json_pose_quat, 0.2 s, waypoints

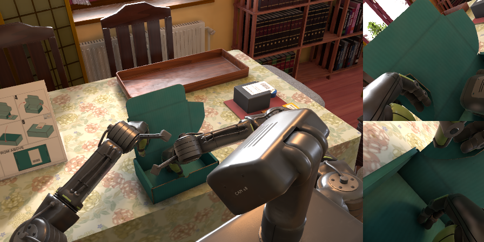R 504 -85 770, 3 -17 -99, 100 -1 3, 41, tips 13 19 124, 24 76 125, 7 74 126, -10 40 66, -21 39 59. L 553 -3 891, 21 -15 -97, -81 54 -25, 27, tips 15 -25 124, 24 -68 125, 6 -67 125, -10 -40 66, -21 -39 59. Base. Camera -176 300 1544, 69 -43 -58, -55 -83 -5
{"right": {"position": [0.504, -0.085, 0.770], "rotation": [0.069, 0.708, 0.701, -0.049], "gripper": 0.041, "thumb": [0.013, 0.019, 0.124], "index": [0.024, 0.076, 0.125], "middle": [0.007, 0.074, 0.126], "ring": [-0.010, 0.040, 0.066], "little": [-0.021, 0.039, 0.059]}, "left": {"position": [0.553, -0.003, 0.891], "rotation": [0.058, -0.468, 0.874, -0.114], "gripper": 0.027, "thumb": [0.015, -0.025, 0.124], "index": [0.024, -0.068, 0.125], "middle": [0.006, -0.067, 0.125], "ring": [-0.010, -0.040, 0.066], "little": [-0.021, -0.039, 0.059]}, "base": [0.000, 0.000, 0.000]}

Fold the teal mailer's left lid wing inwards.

{"right": {"position": [0.502, -0.088, 0.753], "rotation": [0.063, 0.708, 0.700, -0.062], "gripper": 0.038, "thumb": [0.024, 0.023, 0.124], "index": [0.024, 0.077, 0.126], "ring": [-0.010, 0.041, 0.067]}, "left": {"position": [0.576, -0.016, 0.889], "rotation": [0.059, -0.466, 0.875, -0.114], "thumb": [0.015, -0.026, 0.124], "middle": [0.007, -0.068, 0.126], "little": [-0.021, -0.040, 0.059]}, "base": [0.000, 0.000, -0.001]}
